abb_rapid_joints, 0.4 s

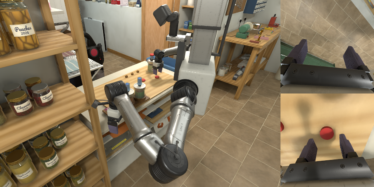R joints 91 92 -97 133 -94 85 -114, 323 -423 69, 0 0 -100, -43 -90 -1, 59. L joints 137 95 -111 130 -76 112 -142, 299 449 223, 0 0 -100, 0 -100 0, 94. Torso joints 398. Base. Camera 27 944 756, 27 -79 -56, -95 -32 0
T_ROB_R: MoveAbsJ [90.7,92.4,-97.2,132.5,-94.5,84.8,-114.2], vmax, fine, tool0;
T_ROB_R: g_MoveTo 59.5;
T_ROB_L: MoveAbsJ [136.8,94.9,-110.7,129.6,-75.5,112.1,-141.7], vmax, fine, tool0;
T_ROB_L: g_MoveTo 94.0;
Set_torso [398.0];
Set_base [0.0,0.0,0.0];

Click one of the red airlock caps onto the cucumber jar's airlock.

T_ROB_R: MoveAbsJ [88.4,91.7,-98.8,131.9,-97.0,81.9,-113.7], vmax, fine, tool0;
T_ROB_L: MoveAbsJ [136.8,94.9,-110.6,129.6,-75.6,112.1,-141.7], vmax, fine, tool0;
